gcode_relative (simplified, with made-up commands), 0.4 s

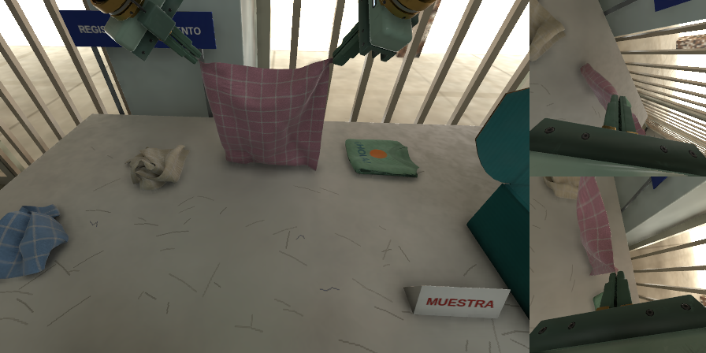R 688 -105 293, 57 34 -75, 79 0 61, 1. L 687 159 293, 57 -40 -72, 44 -59 68, 2. Base. Head 3 42. Camera 221 4 426, 74 4 -67, 5 -100 0

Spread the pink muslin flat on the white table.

T1 G91 G1 X-42.9 Y0.0 Z-35.2 A-0.1 B1.3 C0.1 S0.4
T2 G91 G1 X-43.3 Y0.2 Z-36.0 A1.5 B0.5 C-2.4 S0.0
